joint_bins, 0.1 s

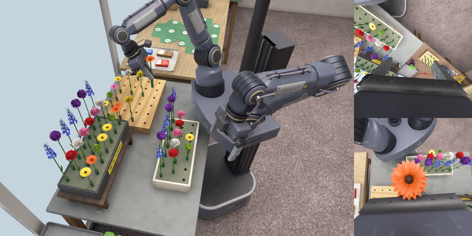R joints -22 25 -12 85 6 97 43, 385 -118 1156, -45 25 -86, 49 87 0, 13. L joints -26 -21 -25 100 -29 88 -2, 301 370 1234, 19 0 -98, 0 100 0, 110. Torso joints 576. Base. Camera 624 773 1914, -25 -61 -75, -93 37 1

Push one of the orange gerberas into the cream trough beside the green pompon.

119 134 135 127 127 127 128 30 128 128 128 128 128 128 128 255 128 128 128 128
